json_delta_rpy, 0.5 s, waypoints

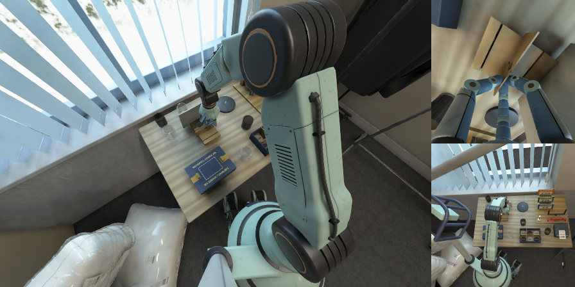R 440 203 59, -1 0 -100, 86 51 -1, 1, tips 0 -10 146, 7 5 146, -6 4 147. Base. Camera 35 206 690, 42 -3 -91, -7 -100 0

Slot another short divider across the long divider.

{"arm": {"position": {"x": 0.0, "y": -1.0, "z": 25.2}, "rotation": {"roll": -0.5, "pitch": -0.1, "yaw": 0.0}, "grip": 0.02, "thumb": {"thumb_x": 0.0, "thumb_y": 15.5, "thumb_z": -8.6}, "index": {"index_x": -17.6, "index_y": -10.7, "index_z": -12.4}, "middle": {"middle_x": 15.9, "middle_y": -10.1, "middle_z": -12.2}}, "base": {"forward": -0.2, "left": 0.4, "turn_left": 0.0}}
